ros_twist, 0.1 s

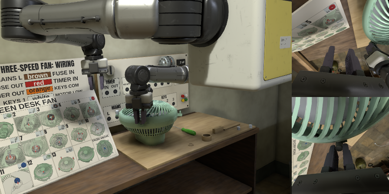R 415 58 158, 0 0 -100, -78 -63 0, 14. L 542 163 294, 0 0 -100, -56 -83 0, 28. Base. Camera -314 591 431, 77 -60 -20, -62 -78 -6

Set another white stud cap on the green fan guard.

right_twist: {linear: {x: 0.000, y: 0.000, z: 0.000}, angular: {x: 0.03, y: 0.00, z: -0.02}}
right_gripper: {position: 0.029}
left_twist: {linear: {x: 0.000, y: 0.000, z: 0.000}, angular: {x: 0.00, y: 0.00, z: 0.00}}
left_gripper: {position: 0.028}
cmd_vel: {linear: {x: 0.000, y: 0.000}, angular: {z: 0.00}}
